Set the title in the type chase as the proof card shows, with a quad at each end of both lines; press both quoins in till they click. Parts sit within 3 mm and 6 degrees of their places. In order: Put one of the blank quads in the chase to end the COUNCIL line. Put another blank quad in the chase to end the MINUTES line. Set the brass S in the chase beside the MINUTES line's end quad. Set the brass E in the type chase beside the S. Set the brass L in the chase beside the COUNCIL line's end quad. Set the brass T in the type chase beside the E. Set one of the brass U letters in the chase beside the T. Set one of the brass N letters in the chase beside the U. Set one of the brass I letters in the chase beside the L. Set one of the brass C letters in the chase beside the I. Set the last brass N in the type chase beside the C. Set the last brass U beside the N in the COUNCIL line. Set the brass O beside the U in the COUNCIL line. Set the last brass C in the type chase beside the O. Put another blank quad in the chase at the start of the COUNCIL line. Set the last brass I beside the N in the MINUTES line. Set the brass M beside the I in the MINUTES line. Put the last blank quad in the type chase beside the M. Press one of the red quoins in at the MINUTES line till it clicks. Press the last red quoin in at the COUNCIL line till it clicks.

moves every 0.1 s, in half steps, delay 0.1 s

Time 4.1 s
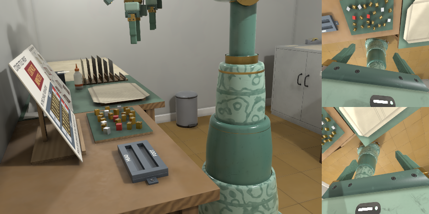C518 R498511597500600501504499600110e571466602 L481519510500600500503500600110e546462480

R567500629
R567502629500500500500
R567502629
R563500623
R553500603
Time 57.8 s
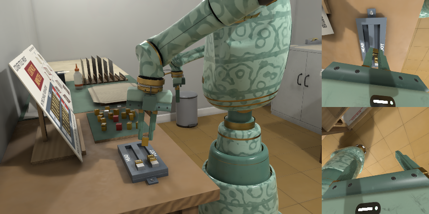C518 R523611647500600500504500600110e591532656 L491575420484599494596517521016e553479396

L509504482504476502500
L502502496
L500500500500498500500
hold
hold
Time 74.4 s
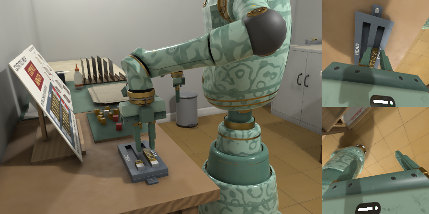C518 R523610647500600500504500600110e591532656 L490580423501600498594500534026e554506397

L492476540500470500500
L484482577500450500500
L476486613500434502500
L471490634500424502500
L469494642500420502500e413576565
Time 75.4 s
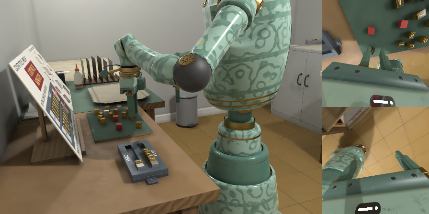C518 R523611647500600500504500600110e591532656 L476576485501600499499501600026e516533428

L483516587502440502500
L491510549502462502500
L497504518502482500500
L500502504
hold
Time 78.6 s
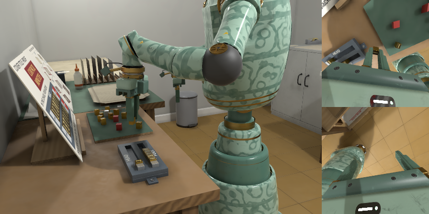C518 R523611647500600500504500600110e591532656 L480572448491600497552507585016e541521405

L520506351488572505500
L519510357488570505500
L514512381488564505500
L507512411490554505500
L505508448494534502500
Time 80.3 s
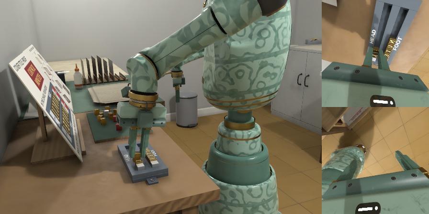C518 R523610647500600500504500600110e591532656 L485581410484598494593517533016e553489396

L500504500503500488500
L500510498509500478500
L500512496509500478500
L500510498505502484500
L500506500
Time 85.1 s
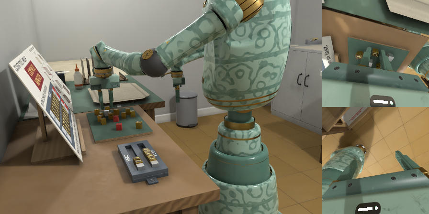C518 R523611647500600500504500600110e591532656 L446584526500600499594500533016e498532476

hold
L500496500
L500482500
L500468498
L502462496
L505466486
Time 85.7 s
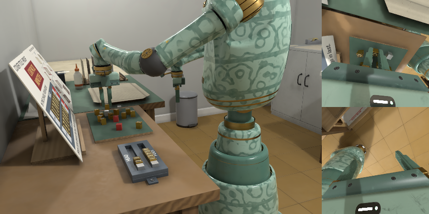C518 R523611647500600500504500600110e591532656 L446579526500600500594500533016e496530475

L514472457500500502500
L524480423500500504500
L536486390498500504500e528518390
L543490372498500504500e542514378
L545494363498500504500e551506373
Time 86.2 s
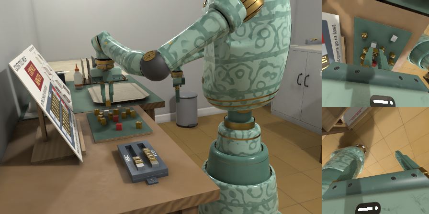C518 R523611647500600500504500600110e591532656 L452573507496600499594504533016e502533451

L547496359496500502500e562498377
L547498357496500502500e574492382
L547498359496500504500e582484390
L547500361498500504500e591478397
L547500359498500504500e597468405
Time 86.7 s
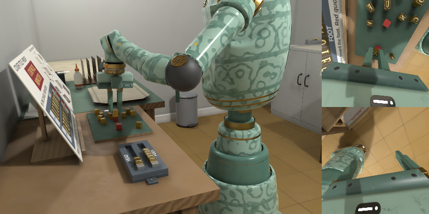C518 R523611647500600500504500600110e591532656 L465572469491600497594509533016e524530419

L545500359496500504500
L545500361496500504500
L547506361498500504500
L545510365498500506500
L536512388
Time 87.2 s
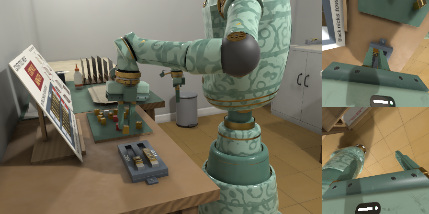C518 R523611647500600500504500600110e591532656 L478573431487599496593514533016e551509398

L526514419498500504500
L514510453
L507502482
hold
L502500500500500500500
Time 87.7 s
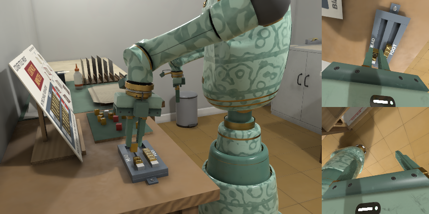C518 R523611647500600500504500600110e591532656 L483575416484599494593517532016e554492396

hold
hold
hold
L502512498
L504526496500500502500
L502526496
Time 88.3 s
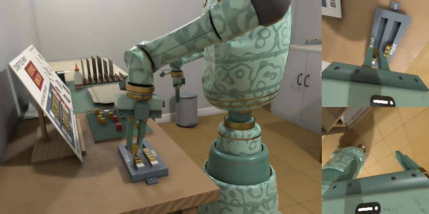C518 R523611647500600500504500600110e591532656 L483578415483598494593517532016e554494396

L502516500
L504508502
L506504502500500498500
L502506500503500488500
L500510498507500476500e501592514
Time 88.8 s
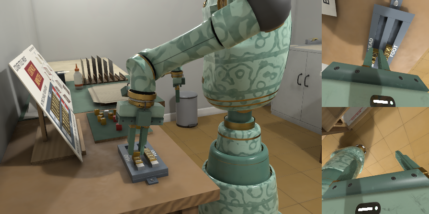C518 R523611647500600500504500600110e591532656 L483581415487599495594514532016e554499396

L500512498509500476500
L500508498505502484500
L502502496502502492500
L504500494
L504502492
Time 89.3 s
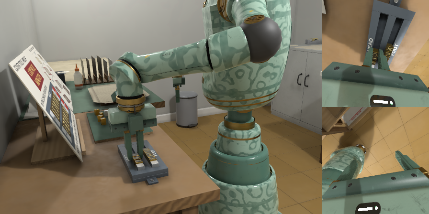C518 R523611647500600500504500600110e591532656 L483583414500600500595500532016e552511399

L504502494
hold
hold
L502500498500500500510
L502500498500500500507
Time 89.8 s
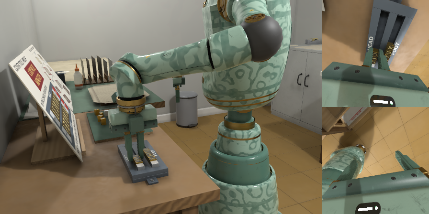C518 R523611647500600500504500600110e591532656 L484583413500600500595501532018e553510399

hold
hold
L500498502
L500486502
L500474504500498500500
L497470518500490500500
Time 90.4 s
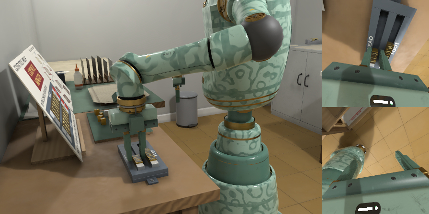C518 R523610647500600500504500600110e591532656 L484581413500600499595501532023e553508398

L492474538500480500500
L484482577502466500500
L480486611502454500500
L475490631500448500500
L473494640500446500500
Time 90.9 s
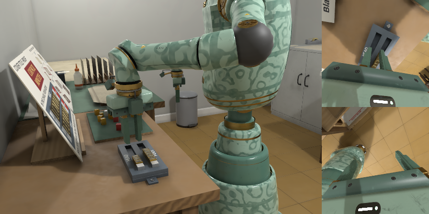C518 R523610647500600500504500600110e591532656 L480576433500600500581500559023e543518403

L471496642500446500500e419562562
L471496642500446500500e416552573
L473498642502446500500e414538579
L473498642502446500500e414528585
L473504642502446500500e419524592
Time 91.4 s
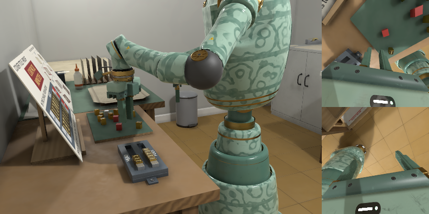C518 R523611647500600500504500600110e591532656 L472575471500600500543500590023e520531423

L475508635502446502500e429518598
L480512613500452502500e448514587
L485514587502460500500
L493510548502474500500
L497506518
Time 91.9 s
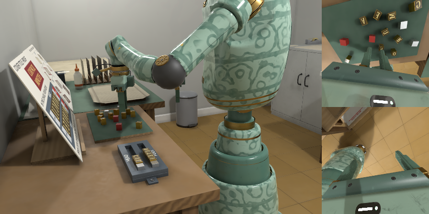C518 R523611647500600500504500600110e591532656 L466578502501600499502501600023e506534444

hold
L502500498502498500500
hold
hold
L500500500
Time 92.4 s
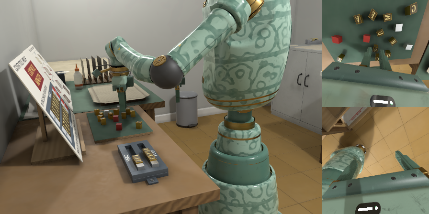C518 R523611647500600500504500600110e591532656 L465579503500600500499500600023e506534444

hold
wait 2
L500508500500502500500
L500516500
L502518502
L502518500
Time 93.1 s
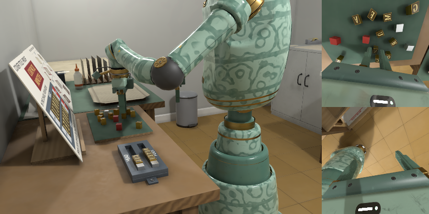C518 R523611647500600500504500600110e591532656 L466581503500600500500500600023e507536445

L500514500
L500506500500500500477
L500502500
hold
hold
L500498500
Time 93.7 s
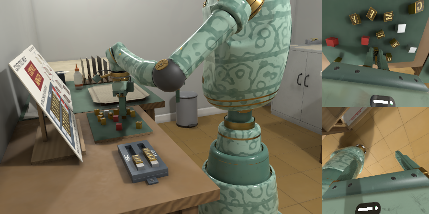C518 R523611647500600500504500600110e591532656 L465583503500600500500500600013e507537445

L502484500
L502468500500502502500
L502462496500506500500
L503466488500514500500
L506472462498544502500e512494469
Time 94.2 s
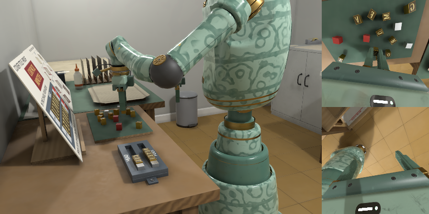C518 R523611647500600500504500600110e591532656 L466576502500600500505500600013e506532443

L513478433496574504500e531502448
L517486405496594504500e548502429
L520490385494606504500e564500419
L522492379490610505500e574496420
L524496379488608503500e578492426
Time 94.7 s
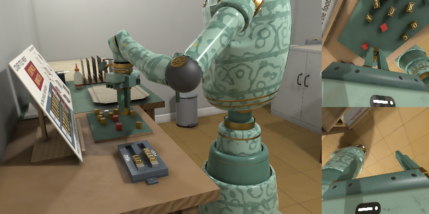C518 R523610647500600500504500600110e591532656 L471572476494600499580506559013e520533424

L524498379488608503500e582488430
L524498377488610503500e587482435
L522498379486608503500e585474441
L522500381484608503500e583466448
L522504387484606503500e580464456
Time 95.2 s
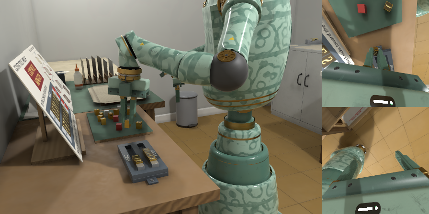C518 R523611647500600500504500600110e591532656 L477572443488599496592509462013e544527407

L520510389482604501500e576464464
L517514401482596501500e563474477
L514516419484586501500e552488489
L509512451488558501500
L505506480494526500500
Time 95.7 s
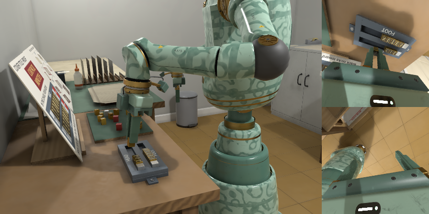C518 R523610647500600500504500600110e591531656 L481575420483598494536501407013e560521402

L502502494498508500500
hold
hold
hold
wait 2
L502512500
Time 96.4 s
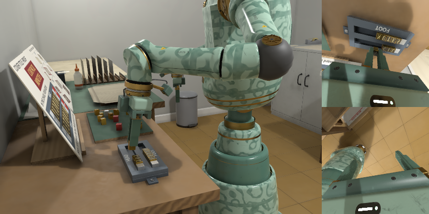C518 R523611647500600500504500600110e591532656 L482576419483598494533500406013e560521402

L502524500
L502524500498500502500
L502516500
L504508500
L506506502502500498500
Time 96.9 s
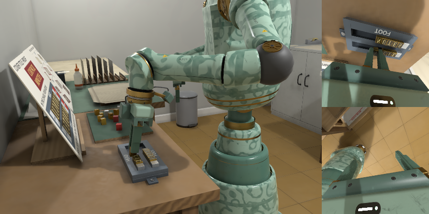C518 R523611647500600500504500600110e591532656 L482581419482598493533499406013e562525403

L502508500505500486500
L498510500507500476500
L498510500507500478500
L498508498505500486500
hold
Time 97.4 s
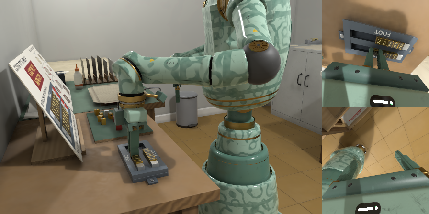C518 R523611647500600500504500600110e591532656 L482583419498600499533500406013e553524404

L500502500500500498500
hold
hold
L500502500500500500510
L500502500500500500505
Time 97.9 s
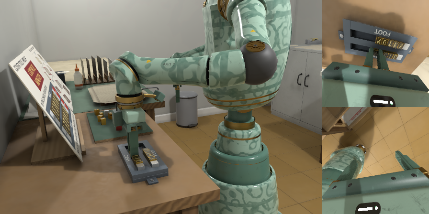C518 R523611647500600500504500600110e591532656 L482583419499600499533499406013e553524404

hold
hold
L500496500
L500484500
L500472502500500500508
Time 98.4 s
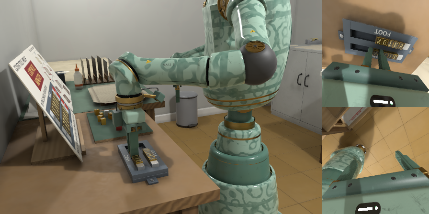C518 R523611647500600500504500600110e591532656 L482582419499600499533499406018e553524404

L497470516500498500500
L488476539500496500500
L476482573500492500500e459524520
L467486606502488500500e438540535
L460490624502486500500e424542548
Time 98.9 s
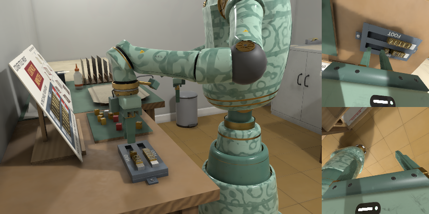C518 R523611647500600500504500600110e591532656 L477576434499600499539500408026e544526407

L459494632500486500500e415540561
L459496634500486500500e412534571
L459496634502486500500e414528577
L459496632502486500500e418522584
L459500632502486500500e423516592
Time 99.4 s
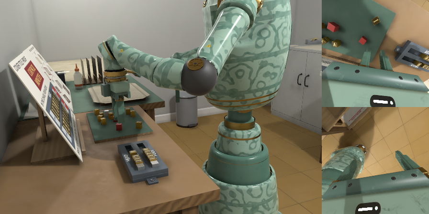C518 R523611647500600500504500600110e591532656 L465575470500600499550499414026e520535426

L459504634502486502500e429514600
L461508628500486502500e439512603
L468512610500486500500e457508594
L474514581502488500500e474506575
L486510545
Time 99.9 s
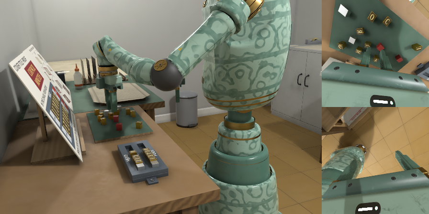C518 R523611647500600500504500600110e591532656 L455578502501600499561499420026e505537452

L495506516
L500502502
hold
hold
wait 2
L500508500
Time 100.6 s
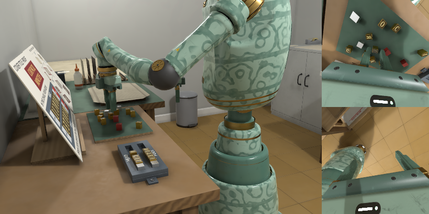C518 R523611647500600500504500600110e591532656 L454579504500600500561500421026e504537454

L502516500500498500500
L502520500
L502518500
L502512500
L500506498500500500474
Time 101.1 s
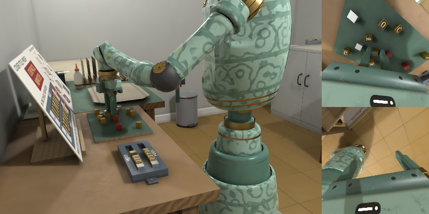C518 R523611647500600500504500600110e591532656 L454583504500600500562500421026e506539455

hold
L500500500
hold
L500498500
L500484500
L502468500
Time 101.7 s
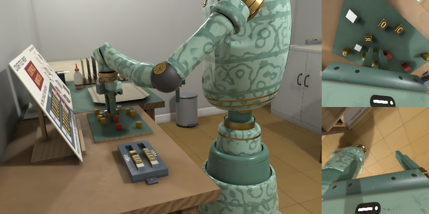C518 R523611647500600500504500600110e591532656 L454583504501600500562500421016e505539455

L502462494500498502500
L505466486500492502500
L514472457498478502500
L524480425498462504500e524492429
L534486392500450506500e547492403
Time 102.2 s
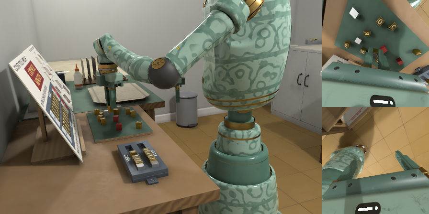C518 R523611647500600500504500600110e591532656 L456574497498600499571501429016e507535444

L541490372500444506500e564486386
L543492364500444508500e576478388
L543496362500442508500e587472393
L545496359500442508500e595462401
L545500359502442508500
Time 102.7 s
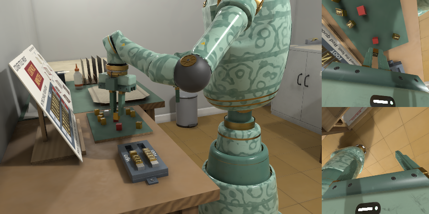C518 R523611647500600500504500600110e591532656 L468572463491600497596508474016e529529415

L545506361504442508500
L541510368504444508500
L534514388502450508500
L526514417502460508500
L514510453502476506500
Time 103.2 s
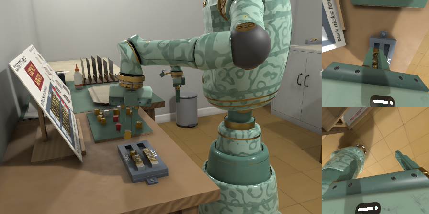C518 R523610647500600500504500600110e591532656 L479575429485599494596516525016e551508398

L505504482500490502500
L502500496500496500500
hold
hold
hold
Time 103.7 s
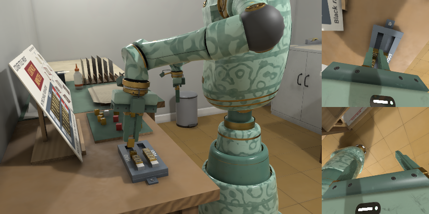C518 R523611647500600500504500600110e591532656 L480576424484598494593517532016e552505397

hold
L502512498
L504524496
L502524498
L502516500498500500500
L504508502
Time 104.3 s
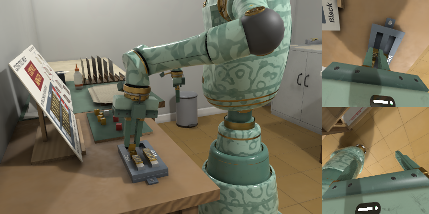C518 R523610647500600500504500600110e591532656 L480580424484599494593517532016e553508398

L506504502500500498500
L504506500505500488500
L500510498509500476500
L500512496507500476500
L502508494505500484500
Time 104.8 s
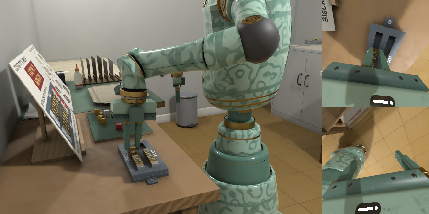C518 R523611647500600500504500600110e591532656 L480582424495600497594505533016e549514400

L505502488
L507500484
L507500484
L505502490
hold
